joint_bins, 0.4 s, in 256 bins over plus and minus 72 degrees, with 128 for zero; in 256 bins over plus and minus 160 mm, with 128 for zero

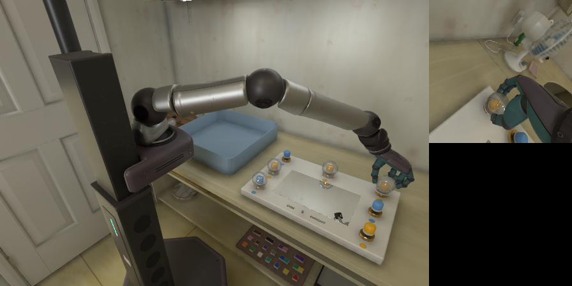R joints 65 79 36 42 112 -37 -131, 510 -618 86, 0 0 -100, 35 -94 0, 48, tips 14 15 124, 24 78 126, 6 78 125, -10 43 56, -22 42 51. Torso joints 708. Base. Camera -302 -609 606, 63 60 -49, 66 -75 -5

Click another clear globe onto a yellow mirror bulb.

128 129 128 128 128 129 129 89 130 128 128 128 128 128 128 128 128 128 128 128 128 128 128 128 128 128 128
